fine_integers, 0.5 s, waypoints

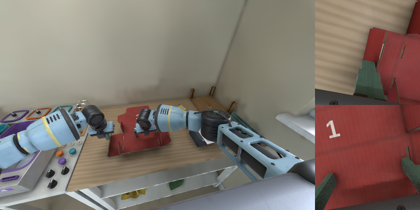R 543 -28 877, 25 0 -97, 1 -100 0, 110. L 521 195 929, 16 1 -99, 1 -100 0, 0. Base. Camera 102 -17 1450, 78 -15 -61, -19 -98 0
54274,-2838,87666,-31141,-199,-4017,10986,52064,19543,92932,-31272,-194,-2452,0,0,0,0

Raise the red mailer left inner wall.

54148,-3041,85789,-31163,-202,-3835,11000,52397,15701,89319,-31304,-200,-2095,38,-8,-21,8
